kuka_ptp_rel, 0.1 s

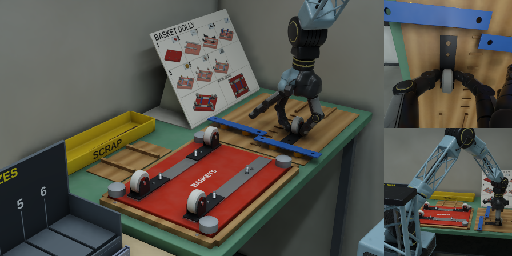R joints 34 41 1 99 1 39 -41, 648 -379 35, 3 0 -100, 99 11 3, 25, tips 0 -27 175, 30 124 158, 0 21 178, -30 123 158. Torso joints 468. Base. Camera -117 961 695, 60 -69 -40, -76 -66 1

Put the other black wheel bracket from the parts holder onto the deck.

PTP_REL {A1 -0.02, A2 -0.13, A3 0.00, A4 0.06, A5 0.01, A6 0.07, A7 0.02}
GRIP(8.9)
SET_thumb({thumb_x 0.0, thumb_y 2.4, thumb_z -1.1})
SET_index({index_x 0.0, index_y -1.6, index_z 1.0})
SET_middle({middle_x 0.0, middle_y -2.7, middle_z -1.4})
SET_ring({ring_x 0.0, ring_y -2.0, ring_z 1.2})
